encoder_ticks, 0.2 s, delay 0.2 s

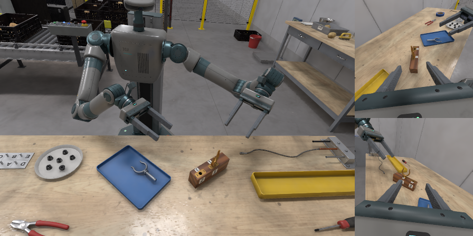R joints 53 -1 -44 102 -137 59 -1, 649 252 165, 42 87 -26, 91 -41 10, 82. L joints 21 67 19 99 -84 87 -24, 580 548 173, 62 -46 -63, -58 -82 2, 86. Torso joints 596. Camera 1200 329 686, -78 -4 -63, -12 99 8
2647,2037,1543,3209,487,2718,2033,82,2286,2813,2260,3172,1087,3034,1774,86,596

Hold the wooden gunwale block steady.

2708,1895,1443,3009,381,2674,2081,82,2506,2799,1984,3061,1041,3119,1656,86,595
